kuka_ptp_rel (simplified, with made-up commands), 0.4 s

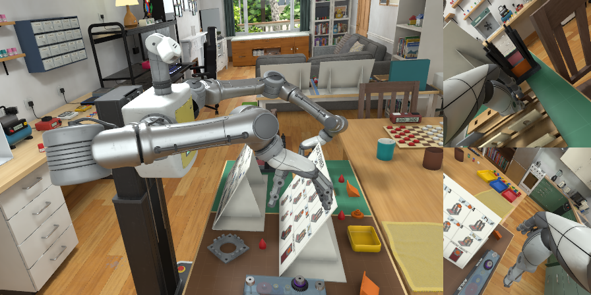R joints 68 110 -60 117 -85 55 -154, 496 -403 330, 0 0 -100, 100 8 0, 104, tips 9 -10 133, 25 112 135, 6 113 135, -11 113 131. L joints 77 51 -95 76 120 -99 -146, 578 347 51, -9 0 -100, 100 -2 -9, 3, tips 17 -40 135, 26 -60 136, 7 -57 135, -11 -43 71. Torso joints 702. Base. Camera 459 -1068 769, -18 90 -40, 98 16 -8

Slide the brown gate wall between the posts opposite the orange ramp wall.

L: PTP_REL {A1 0.07, A2 0.06, A3 0.05, A4 0.03, A5 0.03, A6 -0.10, A7 0.02}
L: GRIP(0.3)
L: SET_thumb({thumb_x 1.5, thumb_y -12.1, thumb_z -4.6})
L: SET_index({index_x -0.8, index_y 6.2, index_z -2.8})
L: SET_middle({middle_x -0.4, middle_y 1.9, middle_z -3.1})
L: SET_ring({ring_x 0.0, ring_y -0.5, ring_z -4.2})
